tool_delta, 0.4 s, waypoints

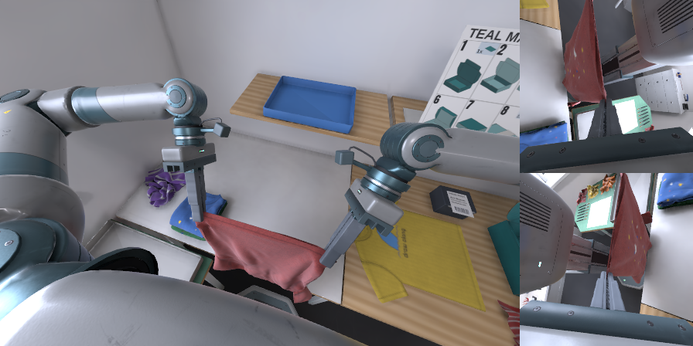R 139 415 100, -42 76 -49, 25 61 75, 3. L -143 416 196, 4 77 -64, -26 -61 -75, 3. Base. Head 18 52. Camera 1595, 0 79 61, 100 0 0

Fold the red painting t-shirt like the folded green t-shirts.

R497530499499501500497 L503470501500500500497 B500500500
